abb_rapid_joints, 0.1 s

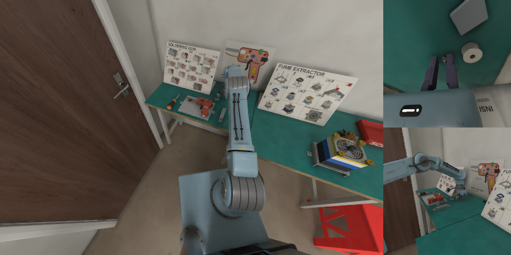R joints 12 70 -10 46 -10 75 -5, 736 -191 20, 0 0 -100, 59 81 0, 17. Torso joints 510. Head -9 55. Camera 11 174 687, 57 -9 -82, -15 -99 0
MoveAbsJ [12.3,70.5,-10.1,46.4,-10.4,75.0,-5.1], vmax, fine, tool0;
g_MoveTo 17.0;
Set_torso [510.2];
Set_head [-8.5,55.0];

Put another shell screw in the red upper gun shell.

MoveAbsJ [12.5,70.8,-10.0,46.7,-10.1,74.2,-4.9], vmax, fine, tool0;
